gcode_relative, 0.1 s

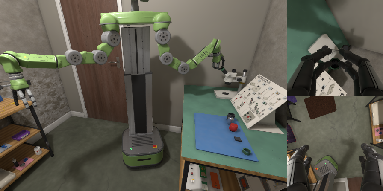R 431 -701 994, 15 3 -99, -58 -81 -11, 126, tips 18 -74 147, 18 74 147, -18 74 147, -18 -74 147. L 42 744 1051, -28 50 -82, -36 74 57, 16, tips 19 16 147, 18 -16 147, -18 -16 146, -18 16 146. Base. Camera 1193 -79 1348, -90 9 -42, 11 99 -3

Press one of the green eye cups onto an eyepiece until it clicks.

T1 G91 G1 X0.0 Y0.9 Z0.6
T2 G91 G1 X-0.4 Y-2.9 Z2.5 A0.0 B0.0 C0.0 S16.2
